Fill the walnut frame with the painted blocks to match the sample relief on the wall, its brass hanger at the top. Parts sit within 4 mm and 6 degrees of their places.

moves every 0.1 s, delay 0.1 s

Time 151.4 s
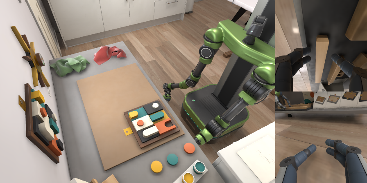C549 R556868517438531428424500565022t500480645i512519646m488519646e625790532 L532854369476594525409488460048t500533645i512468646m488468647e632773399

L499506501498499497500
hold
Li500502501
L502505502500500500500
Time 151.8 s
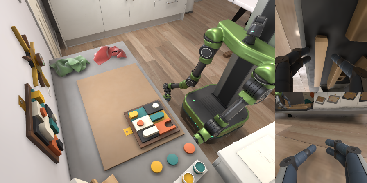C549 R556869517438531428424500565022t500480645i512519646m488519646e625790532 L531855369480595523409491459048t500533645i512466646m488468647e630772399

Li500503502
Li500503502
Li500503502
Lt500492501i500508501m500508500
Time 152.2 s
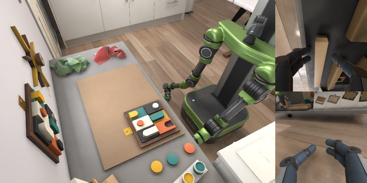C549 R556869517438531428424500565022t500480645i512519646m488519646e625790532 L532855369481596523409492459048t500533645i512467646m488468647e630772399

L501505502500500500500t500489500i500512500m500512500
L501506502501500499500t500489500m500512500
L501506502501500498500t500495500i500512500m500505500
L501506502t500495500i500512500m500505500
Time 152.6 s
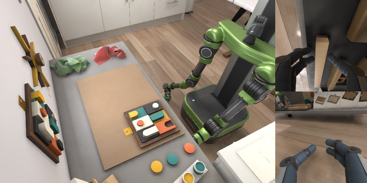C549 R556869517438531428424500565022t500480645i512519646m488519646e625790532 L532855369484596523409495459031t500522645i512469647m488479647e629771399

Lt500496500i500512500m500504500
Lt500496500i500513500
Lt500501500m500500499
Li500513500
L500506502t500493498i500506498m500507498
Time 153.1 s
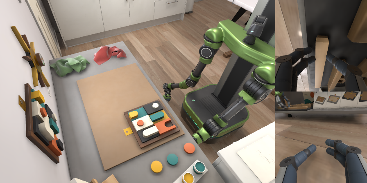C549 R556869517438531428424500565022t500480645i512519646m488519646e625790532 L532855369485596524409496459029t500521646i512470647m488480647e628770398

Lt500486495i500511497m500512497
Lt500481492i500516495m500515495
Lt500484493m500515495
L501503502t500485494i500510498m500517494
